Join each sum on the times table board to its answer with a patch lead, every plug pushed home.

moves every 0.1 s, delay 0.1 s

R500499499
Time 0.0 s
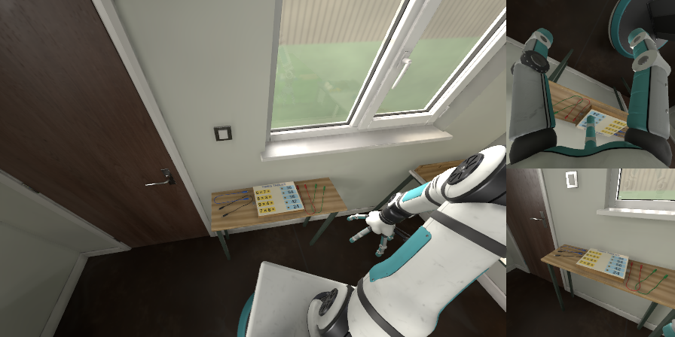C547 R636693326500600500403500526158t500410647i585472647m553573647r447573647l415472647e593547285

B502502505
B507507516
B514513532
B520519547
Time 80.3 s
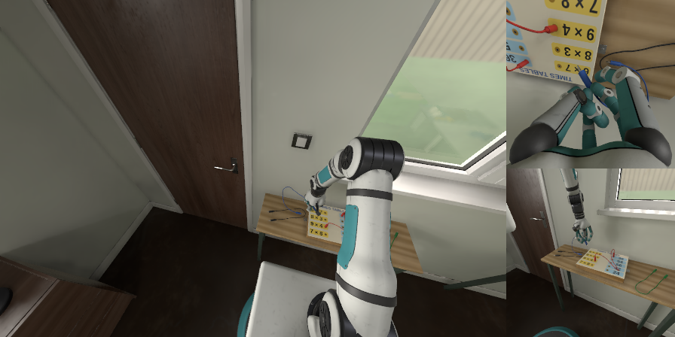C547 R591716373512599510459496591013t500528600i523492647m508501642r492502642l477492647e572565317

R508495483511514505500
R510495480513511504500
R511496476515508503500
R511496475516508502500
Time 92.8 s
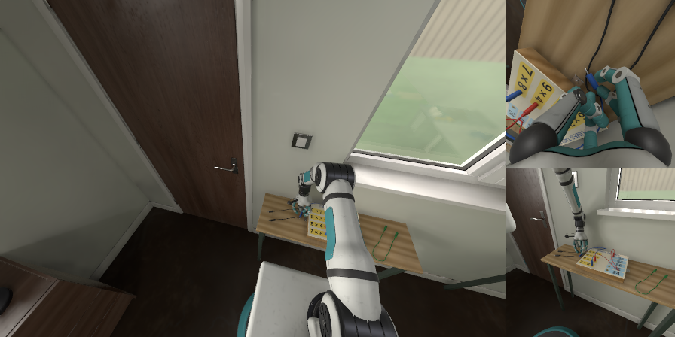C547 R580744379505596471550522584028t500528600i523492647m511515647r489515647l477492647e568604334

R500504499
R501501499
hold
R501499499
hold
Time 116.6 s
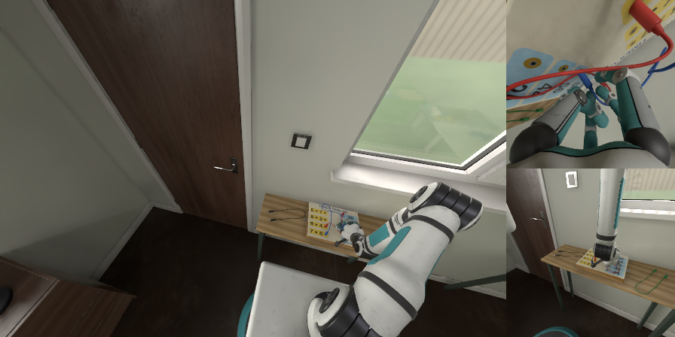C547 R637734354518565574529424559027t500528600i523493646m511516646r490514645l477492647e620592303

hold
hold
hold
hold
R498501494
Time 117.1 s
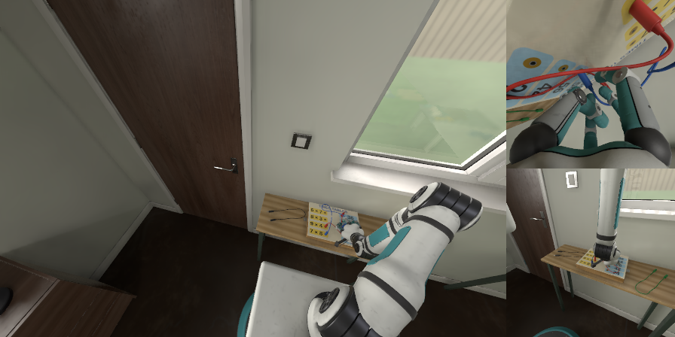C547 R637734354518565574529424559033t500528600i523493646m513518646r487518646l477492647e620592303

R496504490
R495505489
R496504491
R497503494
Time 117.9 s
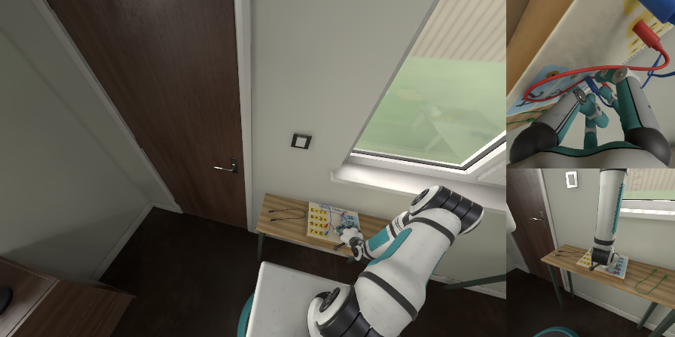C547 R635737350518565574529424559033t500528600i523493646m513518646r487518646l477492647e621594302

Rm495493498r506492498
Rm494492497r506492497
Rm493491496r507490495
Rm493492496r508490493
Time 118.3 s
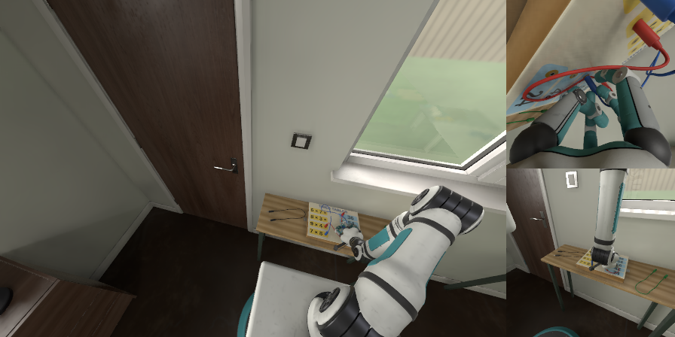C547 R635736350518564574529424559025t500528600i523493646m511513646r490512646l477492647e621594302

Rr508491494
R499501498m493495496r508495495
hold
Rr508496496
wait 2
R499499499
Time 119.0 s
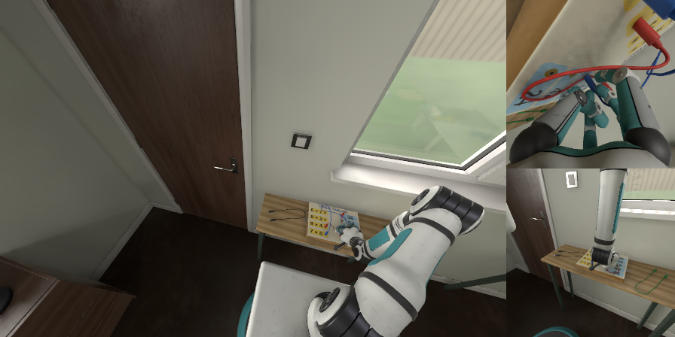C547 R635736350518564575528424559023t500528600i523493646m511512646r490510645l477492647e621594302

R500497501
R500496502
R500496503
R500497502
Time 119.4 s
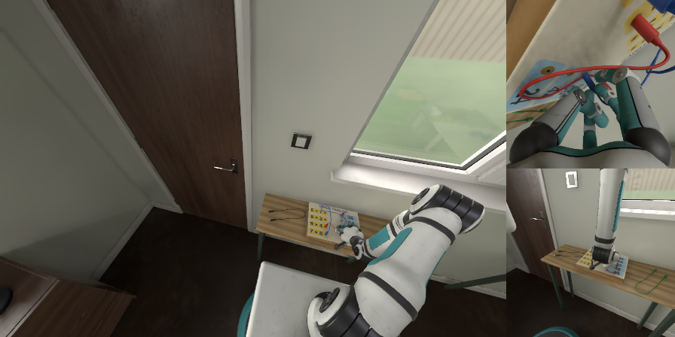C547 R635735351518565574529424559020t500528600i523493646m510508645r491508644l477492647e621593302

R500497501
Rm494500498
Rm495501499
Rm495503500r506498497
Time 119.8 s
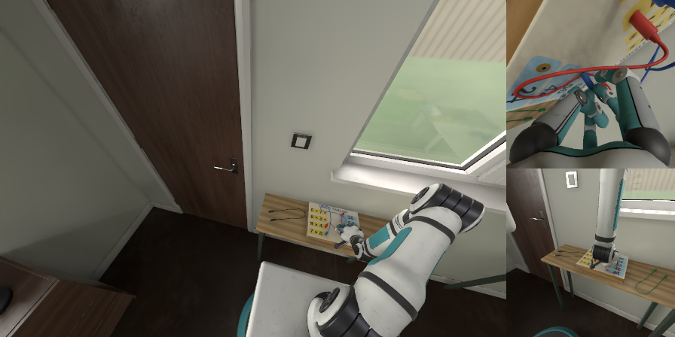C547 R636735352518565574529424559018t500528600i523493646m509507644r492508644l477492647e620593302

Rm496503500
R499500499r505497497
R499501497
R499503494
R499505494
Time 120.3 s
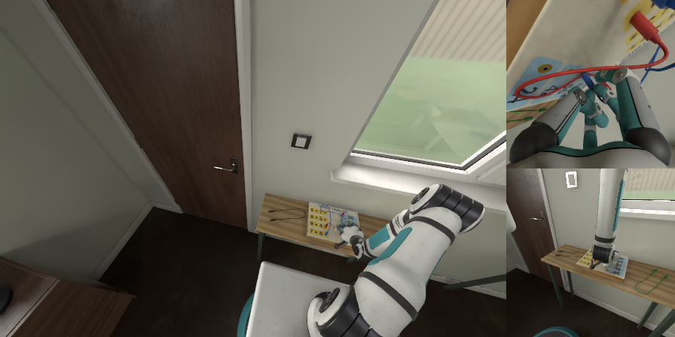C547 R636735351518564574528424559020t500528600i523493646m510509645r493510645l477492647e621593302

R498507495
R498508496
R498508497m494496497r504491495
R499509497m494494496
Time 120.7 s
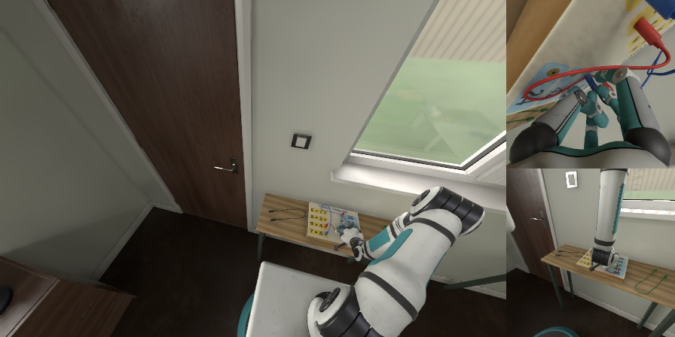C547 R636737350518563575528423558026t500528600i523493646m511514647r493515646l477492647e622595302

R499509497
R498509497m493495497r504490495
R498509498
R500504499
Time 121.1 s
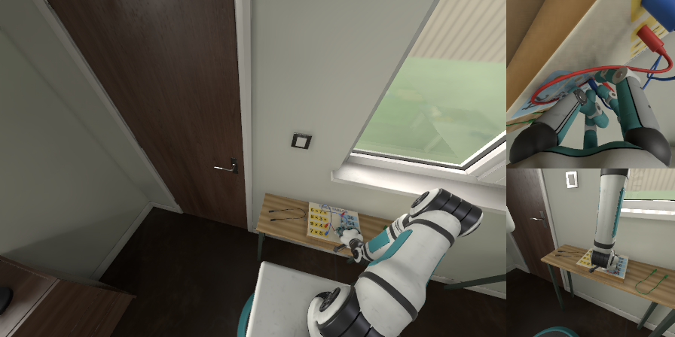C547 R635739349518564575528424558017t500528600i523493646m508511645r496506642l478495646e623597301

Rl499496501
R500496500l498493502
R500495501l496490503
Rl495490503
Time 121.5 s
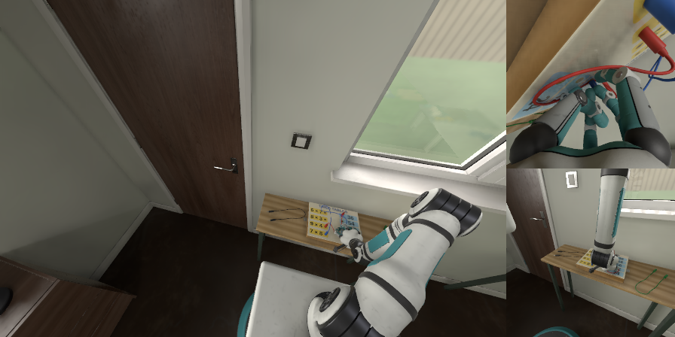C547 R635738349518565574528424559015t500528600i523493646m507509645r495505642l478491647e622596301

hold
Rl494495502
R500499499l494497502
Rl493499502
Rl494501501
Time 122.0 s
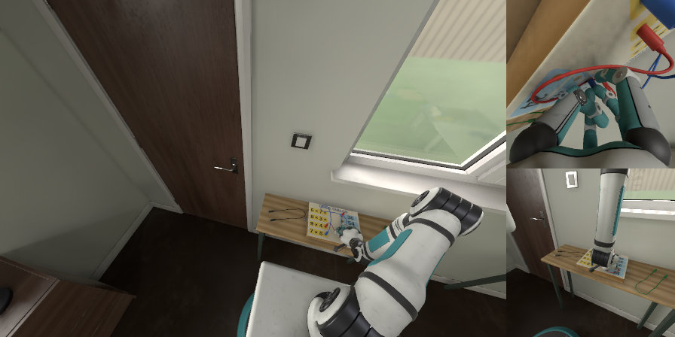C547 R635738349518565574528424559015t500528600i523493646m507509645r495505642l475490647e622596301

Rl496503500
Rl499504499
Rm504507501r495509504l504503499
Rr495508503l504500499
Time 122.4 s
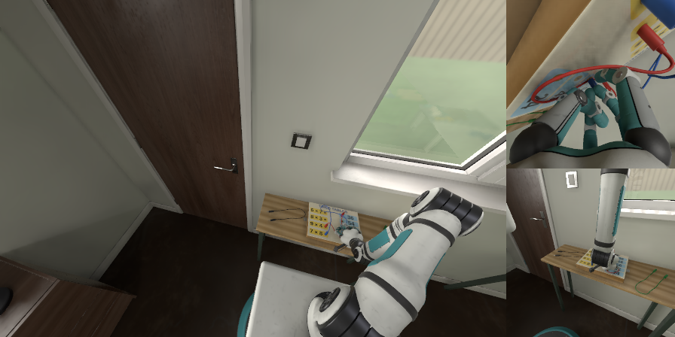C547 R635738349518565574529424559016t500528600i523493646m508510645r495506642l473494647e622596301

Rm504507501r495508503l504499500
Rm505508501r495508502l502498500
Rm505509502r495508502
Rm505511503
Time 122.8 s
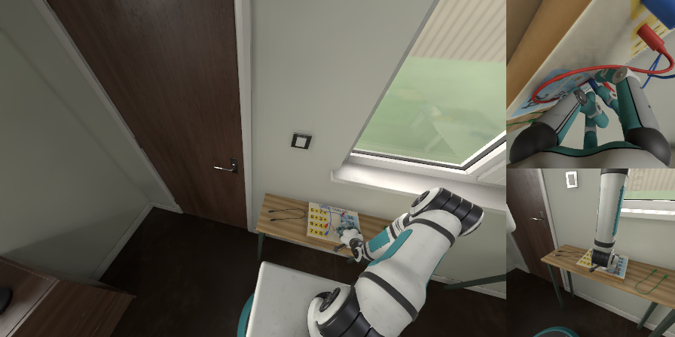C547 R635738349518565574529424559030t500528600i523493646m513517645r488516646l476492647e622596301

Rm506514504
Rm505512504
Rm500500501
Rm497493499
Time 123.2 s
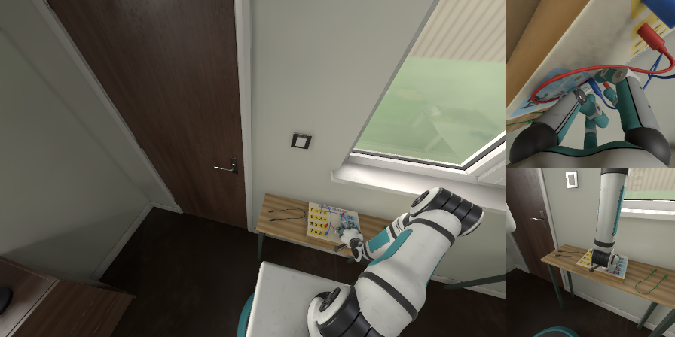C547 R635738349518565574529424559042t500528600i523493646m518529649r486520646l476492647e622596301

Rm496491498
hold
hold
R499497501m498496498
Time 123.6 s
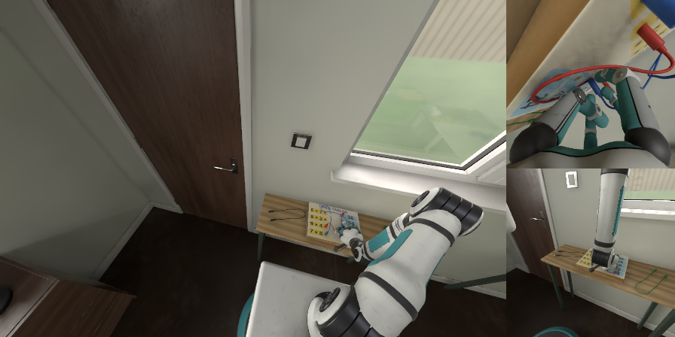C547 R635738349518565574529424559036t500528600i523493646m515522647r486520646l476492647e622596301

R500495502m497494497
R500495502m498496498
R500496501m500500501
Rm501502501
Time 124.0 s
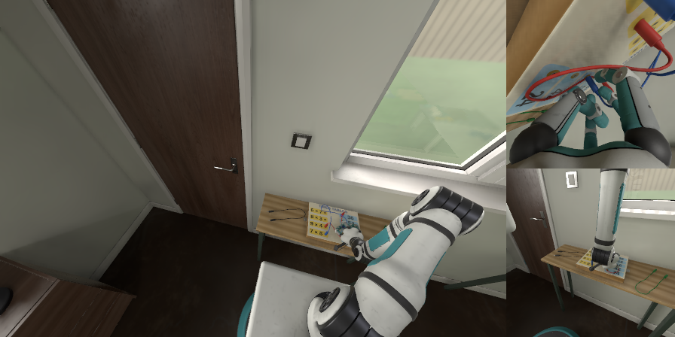C547 R635736350518565574529424559033t500528600i523493646m513517645r486520646l476492647e621594301

hold
hold
Rm496494500r504494500
Rm495493499r505493499
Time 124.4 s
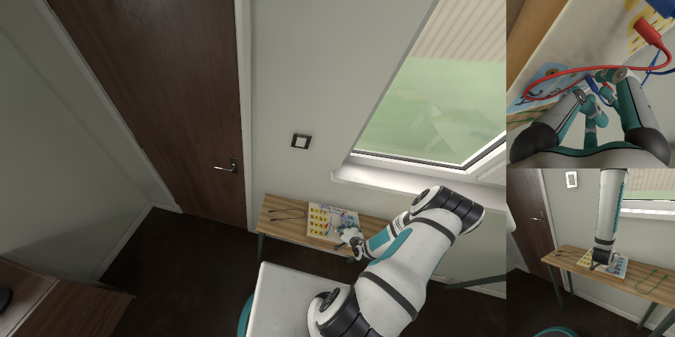C547 R635736350518565574529424559033t500528600i523493646m514518646r486519647l476492647e621594301

Rm494493498r505492498
Rm493491496r506491496
Rm492492496r507491496
hold
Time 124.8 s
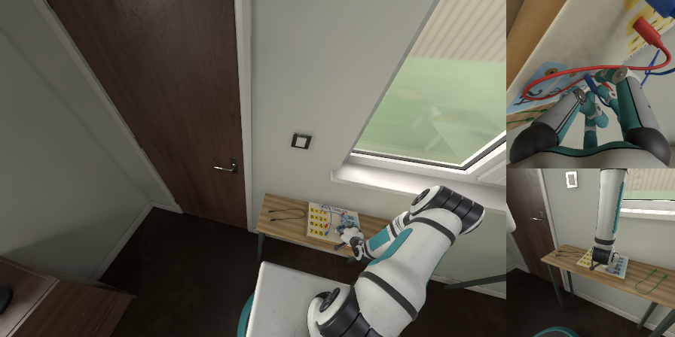C547 R636736350518564574528424559023t500528600i523493646m511512646r490511645l476492647e621594301

R499500499m493495496r506495497
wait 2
R499499500m493496497
R500498501
R500498502
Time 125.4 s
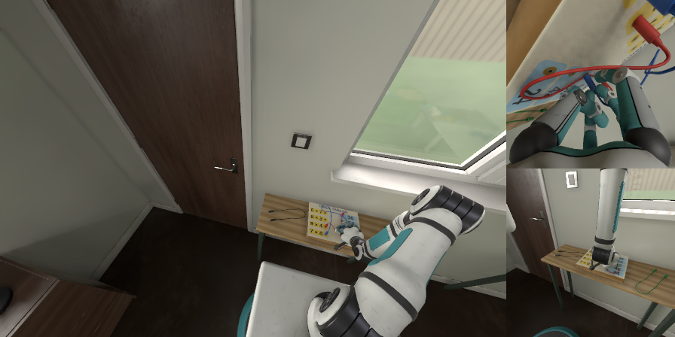C547 R636736351518564574528424559021t500528600i523493646m510510646r491509645l476492647e621593302

R500497503
hold
hold
hold
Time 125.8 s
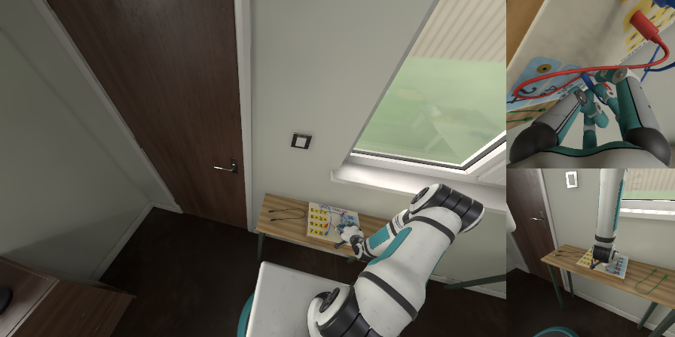C547 R636735352518565574529424559019t500528600i523493646m509508645r490508645l476492647e620593302

Rm489492492r511492493
hold
Rm489493493r511493494
Rm489497495r510496495
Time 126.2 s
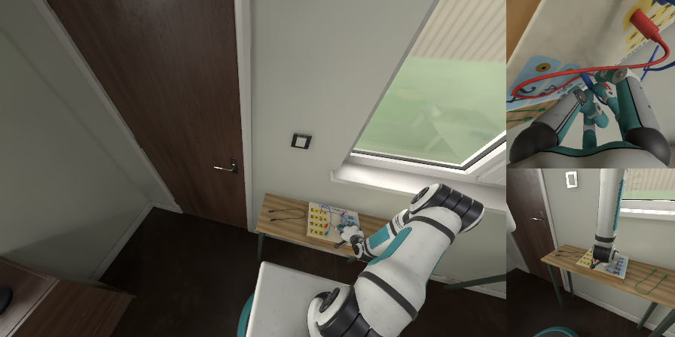C547 R636735352518564574528424559017t500528600i523493646m509505644r491505644l476492647e620593302

hold
hold
hold
hold
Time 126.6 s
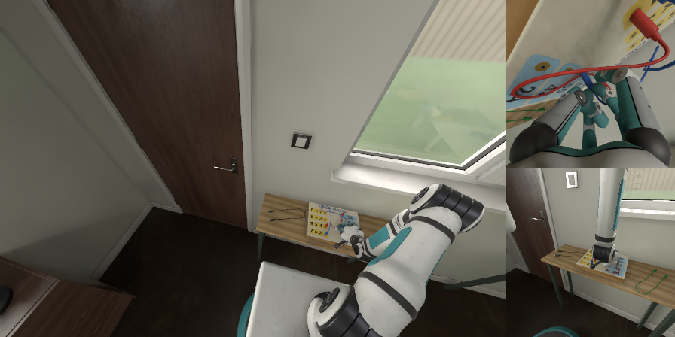C547 R636735352518564574528424559017t500528600i523493646m509505644r491505644l476492647e620593302

hold
R499499500
R500498500
R500496501
R500495501
R500495500
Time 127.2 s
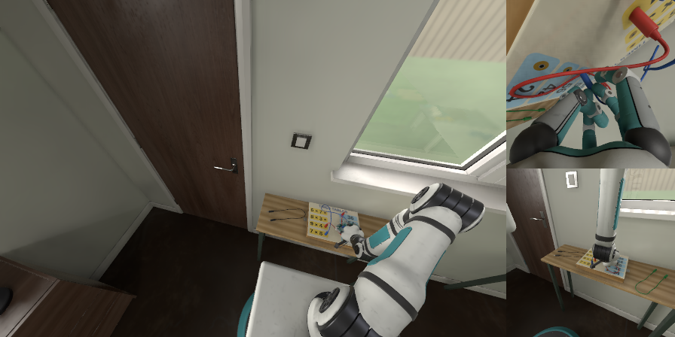C547 R636734352518565574529425559015t500528600i523493646m508503643r491504643l476492647e620592302

R500495500
hold
R500497499
hold
